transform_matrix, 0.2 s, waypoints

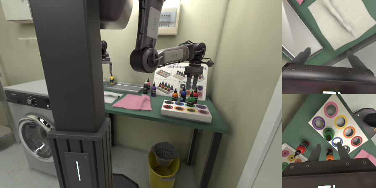R 253 -475 153, 0 0 -100, -61 79 0, 49. L 540 138 166, 0 0 -100, -58 82 0, 110. Base. Camera -476 -208 343, 95 3 -32, 5 -100 4
right matrix: -0.791 -0.612 0.001 0.253 -0.612 0.791 -0.001 -0.475 0.000 -0.002 -1.000 0.153; gripper: 0.049
left matrix: -0.816 -0.578 0.001 0.540 -0.578 0.816 0.000 0.138 0.000 -0.001 -1.000 0.166; gripper: 0.110
base: 0.000 0.000 0.000

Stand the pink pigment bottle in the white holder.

right matrix: -0.735 -0.678 -0.004 0.272 -0.677 0.735 -0.022 -0.461 0.017 -0.014 -1.000 0.155; gripper: 0.056
left matrix: -0.815 -0.579 0.001 0.540 -0.579 0.815 0.000 0.138 -0.001 -0.001 -1.000 0.166
